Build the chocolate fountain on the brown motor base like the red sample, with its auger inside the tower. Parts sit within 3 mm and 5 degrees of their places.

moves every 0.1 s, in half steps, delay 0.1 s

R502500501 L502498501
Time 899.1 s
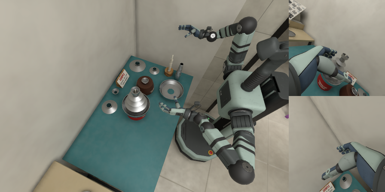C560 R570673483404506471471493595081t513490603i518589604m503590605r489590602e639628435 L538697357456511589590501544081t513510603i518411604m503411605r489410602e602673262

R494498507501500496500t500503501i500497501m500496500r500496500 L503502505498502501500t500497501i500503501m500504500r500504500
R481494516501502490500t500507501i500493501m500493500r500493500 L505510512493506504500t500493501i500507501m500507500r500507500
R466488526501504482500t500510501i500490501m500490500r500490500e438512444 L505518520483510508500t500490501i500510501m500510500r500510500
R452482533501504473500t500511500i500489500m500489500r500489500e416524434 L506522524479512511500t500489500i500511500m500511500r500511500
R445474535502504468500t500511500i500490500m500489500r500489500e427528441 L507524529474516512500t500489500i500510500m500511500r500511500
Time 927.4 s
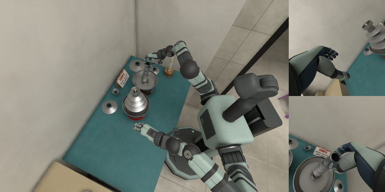C560 R510706435471595486423486562026t513519604i520558605m505557605r492536547e557642370 L501690310462590521573543448065t513500605i517422605m503422605r489421602e582646233

hold
R504502501
R505506503
R505512503
R505516503
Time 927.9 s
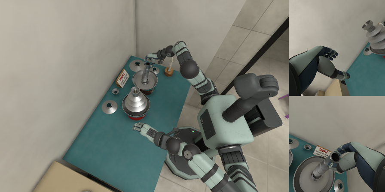C560 R510707435471595486423486562026t513519604i520558605m505557605r492536547e556643371 L501690310462590521573543448065t513500605i517422605m503422605r489421602e582646233

R506512502
R507506498
R507500496
R510500494
R510500494
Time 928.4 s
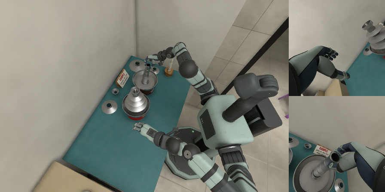C560 R511710435471595486423486562026t513519604i520558605m505557605r492536547e556643371 L501690310462590521573543448065t513500605i517422605m503422605r489421602e582646233

R509502496
R504504499
R502504501
R500504500
hold
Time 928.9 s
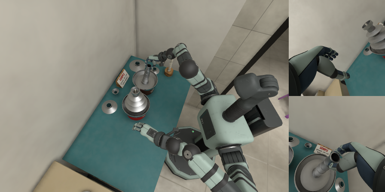C560 R512711435471595486423486562026t513519604i520558605m505557605r492536547e556643371 L501690310462590521573543448065t513500605i517422605m503422605r489421602e582646233

hold
R494498507497500495500
R484498512492500490500
R477500515491500487500e482514522
R477502515491500487500
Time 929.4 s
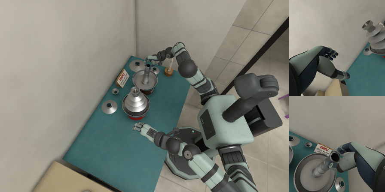C560 R510711436476595482422492563026t513519604i520558605m505557605r492536547e554644374 L501690310462590521573543448065t513500605i517422605m503422605r489421602e582646233

R485508510494500490500
R494512507497500495500
R499508502
hold
hold
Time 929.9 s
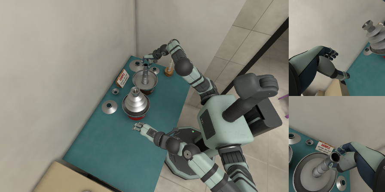C560 R507713438482596479422499563026t513519604i520558605m505557605r492536547e552646377 L501690310462590521573543448065t513500605i517422605m503422605r489421602e582646233

hold
R502500501498500499500t501511498i499494499m500495499
Rt500504500i500498500m500498500
R502500499500500500500t500499500i500501500m500501500
hold
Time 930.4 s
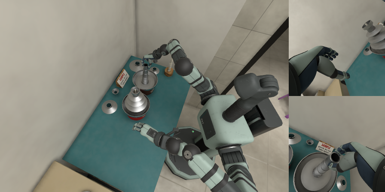C560 R507713438482596478422500563028t513517605i520559605m505558605r492536547e552646377 L501690310462590521573543448065t513500605i517422605m503422605r489421602e582646233

Ri500501500m500501500
R502500501t500499500i500501500m500501500
Rt500497500i500503500m500504500
Rt500493500i500507500m500508500r500499502
Rt500491500i500510500m500511500r500499504
Rt500494500r500500505
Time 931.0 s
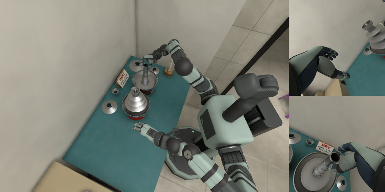C560 R507714438482596478422500563042t513511605i520566605m505566605r492535548e552646377 L501690310462590521573543448065t513500605i517422605m503422605r489421602e582646233

Rr500499505
Rr500499504
R502496499r500499504
R502480499
R502464501t500499500i500501500m500502500
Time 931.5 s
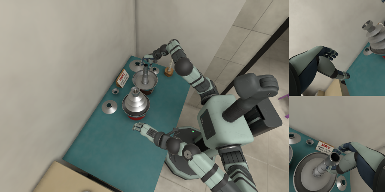C560 R507713438482596478422500563050t513508605i520570605m505570605r492534555e552645377 L501690310462590521573543448065t513500605i517422605m503422605r489421602e582646233

R507462506499504502500t500495500i500505500m500505500
R515474514498508506500t500492500i500508500m500508500
R528494536496512509500t500491500i500509500m500508500
R538516560494518513500
R533534579493524517500
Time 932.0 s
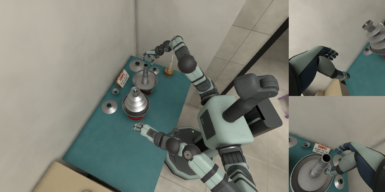C560 R511709445474594478428497569068t513499605i520580605m505579605r492534555e556643382 L501690309462590521573543448065t513500605i517422605m503422605r489421602e582646233

R522546589491526518500e491518580
R504554588491528520500e484530583
R490558584492528521500e483538578
R479564579492528521500
R472566573491526520500
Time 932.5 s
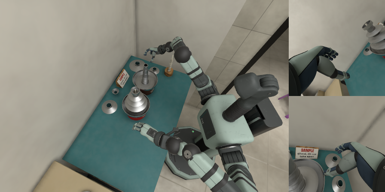C560 R510723468453586479448492585070t513498605i520581605m505580605r492534555e553650403 L501690310462590521573543448065t513500605i517422605m503422605r489421602e582646233

R470570567491526520500
R471574565492526521500
R470576560492524521500
R470578558491524518500
R471580556491524518500
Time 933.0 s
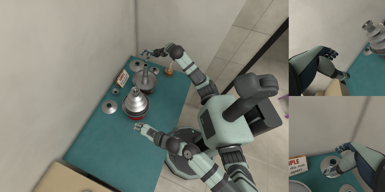C560 R501743486435574484470493595070t513498605i520581605m505580605r492534555e551666420 L501690310462590521573543448065t513500605i517422605m503422605r489421602e582646233

R472582553493524519500
R477582550493524519500
R481578547491522518500
R487562540492520516500
R494542530494518513500
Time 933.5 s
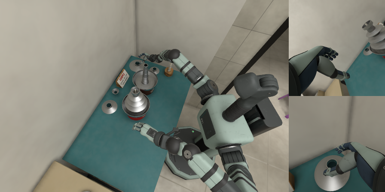C560 R495764500422562493490498599070t513498605i520581605m505580605r492534555e553686433 L501690310462590521573543448065t513500605i517422605m503422605r489421602e582646232

R500520516496514509500
R504504507498510508500
R504498501499506504500
R502498499
hold
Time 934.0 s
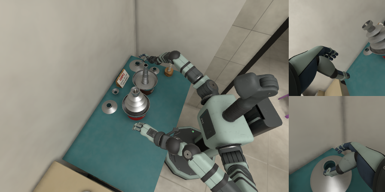C560 R495766503418558498498500600070t513498605i520581605m505580605r492534555e555689435 L501690310462590521573543448065t513500605i517422605m503422605r489421602e582646232

hold
hold
hold
R501494498
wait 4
Rt500498500i498503500m500489498
Rt500495499i495506499m499469486
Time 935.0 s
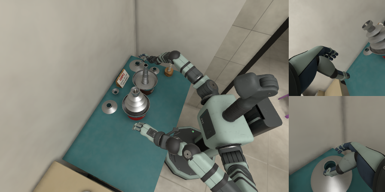C560 R495766502418558498498500600070t513498605i520581605m505580605r492534555e554689435 L501690310462590521573543448065t513500605i517422605m503422605r489421602e582646232

Rt500493499i494507499m500459467
Rt500493499i495505499m500469462
Ri497503499m501486474
hold
Rm500499495
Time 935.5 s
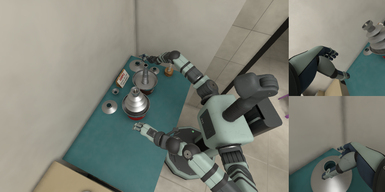C560 R495766502418558498498500600061t513490603i513589604m505537567r492534555e554689435 L501690310462590521573543448065t513500605i517422605m503422605r489421602e582646232

Rm500500496
R497504497t500503501i500497501
R486516496t500505501i500495501
R480530497499500502500i500495501
R480542497t500504500i500495500
